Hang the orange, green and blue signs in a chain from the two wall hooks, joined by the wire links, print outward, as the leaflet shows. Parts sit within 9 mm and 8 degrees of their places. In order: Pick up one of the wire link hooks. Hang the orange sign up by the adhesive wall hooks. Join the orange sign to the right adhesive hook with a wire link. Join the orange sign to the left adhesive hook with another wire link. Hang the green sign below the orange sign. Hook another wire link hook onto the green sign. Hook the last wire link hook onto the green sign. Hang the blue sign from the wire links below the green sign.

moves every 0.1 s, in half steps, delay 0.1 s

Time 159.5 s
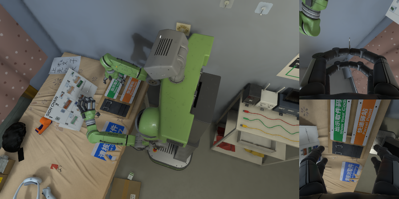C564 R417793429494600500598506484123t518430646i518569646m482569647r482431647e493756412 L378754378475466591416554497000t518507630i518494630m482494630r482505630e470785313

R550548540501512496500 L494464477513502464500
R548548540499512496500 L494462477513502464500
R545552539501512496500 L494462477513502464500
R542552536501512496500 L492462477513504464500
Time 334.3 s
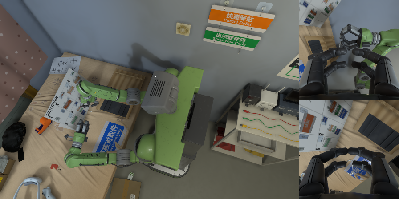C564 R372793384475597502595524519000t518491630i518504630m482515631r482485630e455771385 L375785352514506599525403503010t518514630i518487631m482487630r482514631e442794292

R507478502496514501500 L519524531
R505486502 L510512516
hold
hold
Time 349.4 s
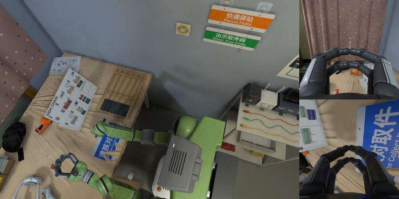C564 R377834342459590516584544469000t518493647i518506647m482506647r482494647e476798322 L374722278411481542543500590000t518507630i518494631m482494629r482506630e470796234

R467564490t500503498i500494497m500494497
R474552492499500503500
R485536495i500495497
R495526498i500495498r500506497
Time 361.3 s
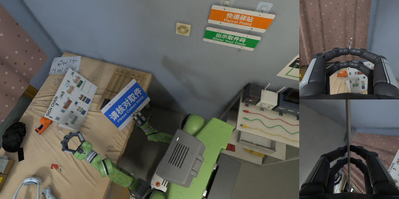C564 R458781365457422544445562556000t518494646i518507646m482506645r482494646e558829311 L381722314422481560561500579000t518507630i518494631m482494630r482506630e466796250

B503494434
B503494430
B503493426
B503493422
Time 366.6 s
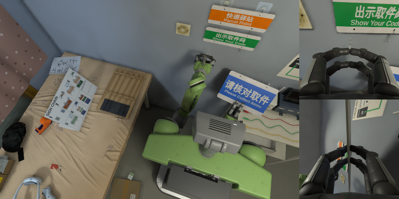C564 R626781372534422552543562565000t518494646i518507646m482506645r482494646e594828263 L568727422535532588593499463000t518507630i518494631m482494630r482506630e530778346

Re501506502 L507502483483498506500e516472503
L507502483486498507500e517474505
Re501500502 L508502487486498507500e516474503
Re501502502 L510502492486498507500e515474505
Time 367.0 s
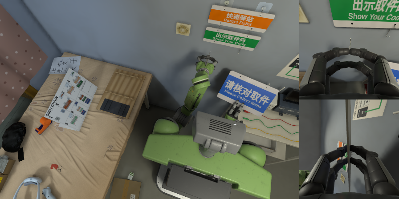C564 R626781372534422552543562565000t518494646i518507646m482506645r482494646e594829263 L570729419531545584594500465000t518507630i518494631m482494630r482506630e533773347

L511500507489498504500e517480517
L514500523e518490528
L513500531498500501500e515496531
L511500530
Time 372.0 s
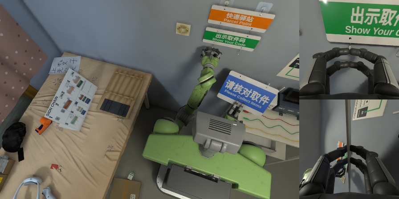C564 R626781372534422552543562565000t518494646i518507646m482507645r482494646e594829263 L578728436528518594596497471000t518507630i518494631m482494630r482506630e536785350

L498504501517498494500
L498502501515498495500
L501504502515500495500
L501504502517500494500
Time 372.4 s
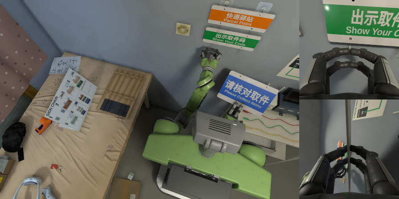C564 R626781372534422552543562565000t518494646i518507646m482507645r482494646e594829263 L578728437528506596596497472000t518507630i518494631m482494630r482506630e534792348

L499506503519500493500
L499504503521500493500
L499504504521500493500
L501506504521500493500
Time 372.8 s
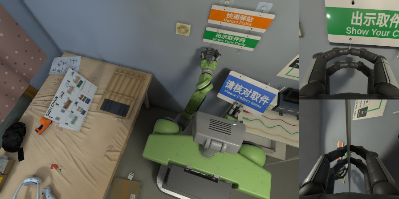C564 R626781372534422552543562565000t518494646i518507646m482507645r482494646e594829263 L579729438528492596596496471000t518507630i518494631m482494630r482506630e532799346

L501506504523500492500
L499508504526500491500
L499508504526500489500
L499508504526500489500
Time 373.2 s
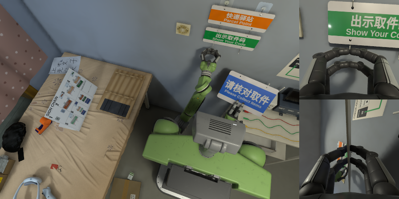C564 R626781372534422552543562565000t518494646i518507646m482507645r482494646e594829263 L579730439527475593595495471000t518507630i518494631m482494630r482506630e529806343

L501506504525500491500
L501506504519500493500
L501502502511500496500
L500500500506500498500
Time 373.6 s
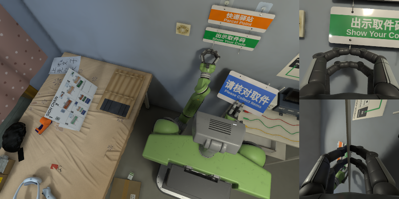C564 R626781372534422552543562565000t518494646i518507646m482507645r482494646e594829263 L579731440526460588595494470000t518507630i518494631m482494630r482506630e528810343

hold
hold
hold
hold
L499504504498500501500
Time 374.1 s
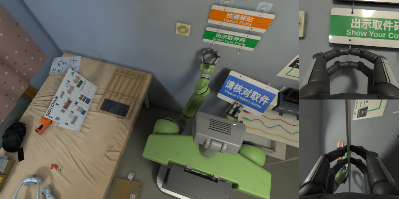C564 R626781372534422552543562565000t518494646i518507646m482507645r482494646e594829263 L580731441525458587595494470000t518507630i518494631m482494630r482506630e528811343

L502512512496500501500
L503514516496500501500
L506512517496500501500
L505508515494500502500
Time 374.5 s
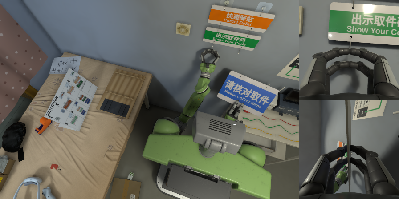C564 R626781372534422552543562565000t518494646i518507646m482507645r482494646e594829263 L580734443526460588595494470000t518507630i518494631m482494630r482506630e528810344

L505506513t500497498i500505496m500505497r500495497
L503504508t500499499i500501499m500501499r500499499
Lt500501500i500498500m500499500r500501500
Lt500502500i500497500m500498500r500502500
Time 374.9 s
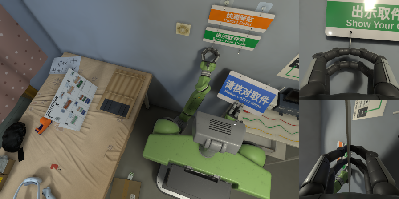C564 R626781372534422552543562565000t518494646i518507646m482507645r482494646e594829263 L582735446526463589595495470000t518507630i518494631m482494630r482506630e529810345

Lt500503500i500496500m500498500r500503500
Lt500507500i500493500m500494500r500507500
Lt500505500m500494500r500506500
hold
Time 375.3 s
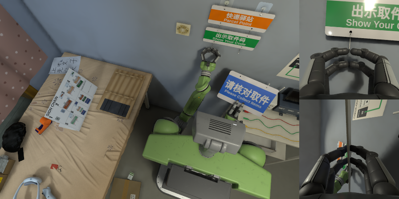C564 R626781372534422552543562565000t518494646i518507646m482507645r482494646e594829263 L582735446526463589595495470007t518512630i518489631m482490630r482511631e529810345

hold
hold
L496498495
L492506484
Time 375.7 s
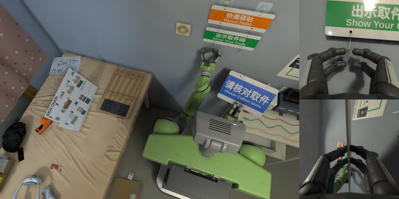C564 R626781372534422552543562565000t518494646i518507646m482507645r482494646e594829263 L581735446526463589595495470012t518514630i518486631m482486630r482514631e529810345

L488512470t500499500i500501500m500501500r500499500
L485516463
L484512459
L480510448
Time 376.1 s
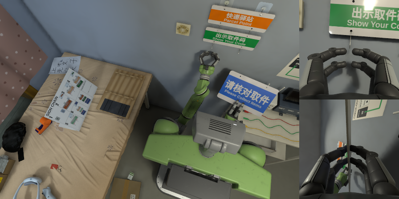C564 R626781372534422552543562565000t518494646i518507646m482507645r482494646e594829263 L579738439526463589595495470010t518513630i518487631m482487630r482513631e525813339

L479508433498502501500
L491508420493508505500
L509506416489514510500
L526506428483520512500
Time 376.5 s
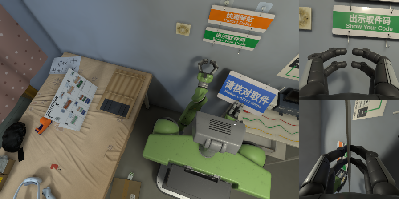C564 R626781372534422552543562565000t518494646i518507646m482507645r482494646e594829263 L578741424532468589594497465010t518513630i518487631m482487630r482513631e520816330

L538506444479524514500
L542504458480526515500
R499498503 L536502464484522514500
R488496515504498499500 L526502472488516508500
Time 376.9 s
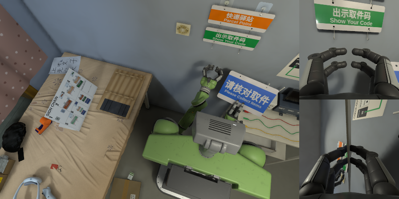C564 R626781372534422552543562565000t518494646i518507646m482507645r482494646e594829263 L586742414549484586587500450010t518513630i518487631m482487630r482513631e519812328

R476496529507496495500 L518502479491512505500
R461494547511492494500 L509500490495506504500
R452492563514490493500
R444490575516488492500 L497498499
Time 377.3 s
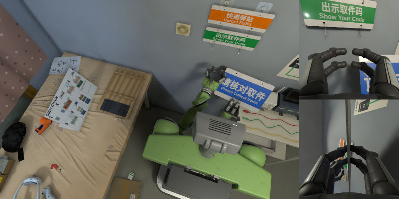C564 R619780381529417547542555572000t518494646i518507646m482507645r482494646e596831275 L589743411554489584584500446010t518513630i518487631m482487630r482513631e520811328

R441490580516488490500
R439490581518488490500
R440490578518488490500
R441490580516488490500
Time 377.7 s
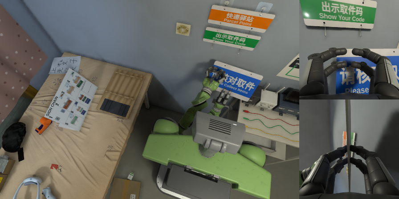C564 R606778398520410538539543582000t518494646i518507646m482507645r482494646e596830298 L589743412554489584584500446010t518513630i518487631m482487630r482513631e520811328

R441490580516488490500
R447490572514488491500
R455490558512490492500
R466492544509494495500
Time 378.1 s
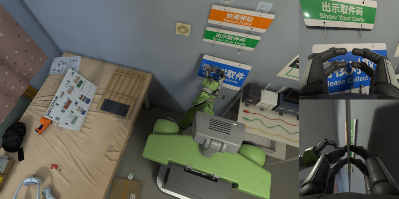C564 R595777413512405529534531589000t518494646i518507646m482507645r482494646e594823319 L589743412553489584584500446010t518513630i518487631m482487630r482513631e520811328

R478494529505496496500
R489496512
hold
hold
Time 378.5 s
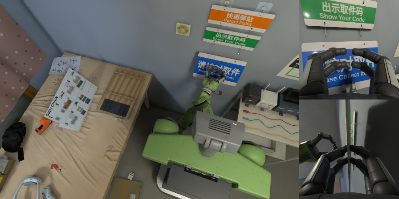C564 R592776417510404527533528590000t518494646i518507646m482507645r482494646e593820325 L589743412554489584584500446010t518513630i518487631m482487630r482513631e520811328

hold
hold
R499498498502500499500
R500490500500500500500
R501474502497500503500
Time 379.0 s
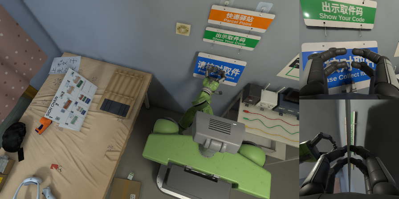C564 R592776417509404526533528590000t518494646i518507646m482507645r482494646e593820326 L589743412554489584584500446010t518513630i518487631m482487630r482513631e520811328

R501462504493500505500
R502452506491500505500
R499454504491502505500
R499464503493502505500
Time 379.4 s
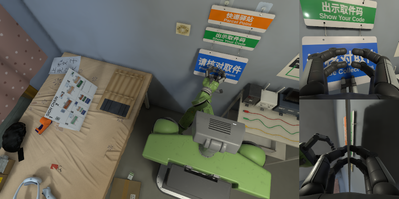C564 R592768419513406531532534588000t518494646i518507646m482507645r482494646e592821323 L589743412554489584584500446010t518513630i518487631m482487630r482513631e520811328

R501478502495500504500
hold
hold
hold
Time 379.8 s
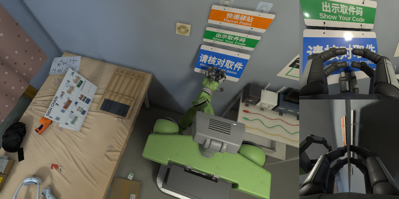C564 R592765420515407534532537587000t518494646i518507646m482507645r482494646e592821322 L589743412554489584584500446010t518513630i518487631m482487630r482513631e520811328

hold
hold
hold
R501496496
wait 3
R501502502
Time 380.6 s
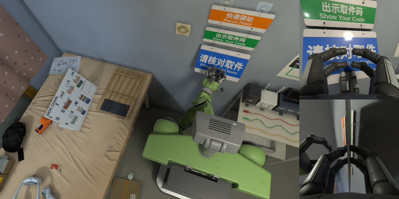C564 R592764419515407534532537587000t518494646i518507646m482507645r482494646e592821321 L589743412554489584584500446010t518513630i518487631m482487630r482513631e520811328

R503504508502502499500
R503504509
R503502508
R502502506
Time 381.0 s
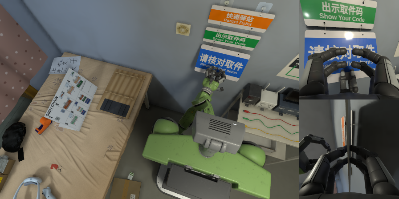C564 R593766422515407533533536587000t518494646i518507646m482507645r482494646e592820324 L589743412554489584584500446010t518513630i518487631m482487630r482513631e520811328

R502500506
R502500506
R501500504
R501502504
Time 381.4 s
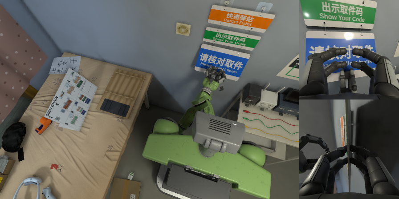C564 R593766423515407533533536587000t518494646i518507646m482507645r482494646e592819326 L589743412554489584584500446010t518513630i518487631m482487630r482513631e520811328

R504502505
R504502505
R502504506502500499500
R502506506
